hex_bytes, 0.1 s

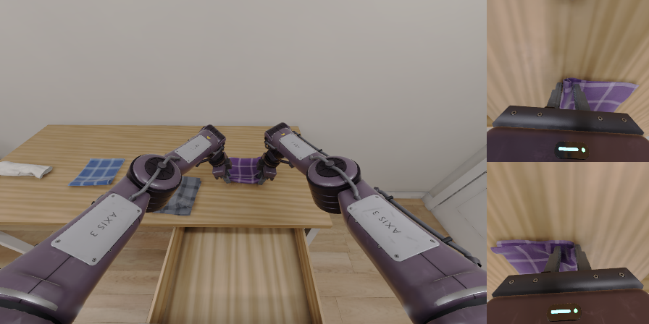R 77 643 527, -26 96 6, 0 7 -100, 27. L -70 644 533, 26 96 7, 0 -7 100, 23. Base. Head 0 45. Camera 1481, 0 71 70, 100 0 0

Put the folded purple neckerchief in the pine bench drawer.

8007F28028117FE7F8CC57FC80B80080380D805D0A800800800800800
